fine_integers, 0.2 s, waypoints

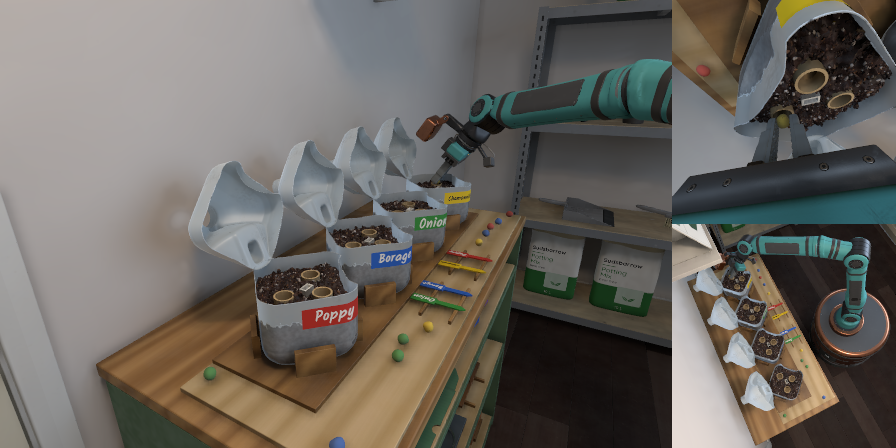R 828 -168 134, 54 19 -82, -33 95 0, 17. Camera 124 787 436, 73 -59 -36, -64 -77 -2
82808,-16755,13377,-4178,25026,1371,1690

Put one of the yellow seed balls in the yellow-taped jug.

82823,-16721,13428,-4180,25029,1369,2890
